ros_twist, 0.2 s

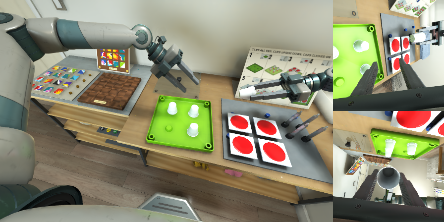R 617 -286 204, 0 92 -39, -100 0 0, 54. L 579 -12 237, 0 -73 -68, 0 -68 73, 56. Base. Camera 132 12 587, 63 11 -76, 17 -99 0

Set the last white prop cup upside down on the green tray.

right_twist: {linear: {x: -0.101, y: 0.256, z: 0.121}, angular: {x: 1.22, y: -0.01, z: 0.01}}
right_gripper: {position: 0.053}
left_twist: {linear: {x: -0.052, y: -0.080, z: 0.175}, angular: {x: -0.99, y: 0.01, z: 0.00}}
left_gripper: {position: 0.056}
cmd_vel: {linear: {x: 0.000, y: 0.000}, angular: {z: 0.00}}
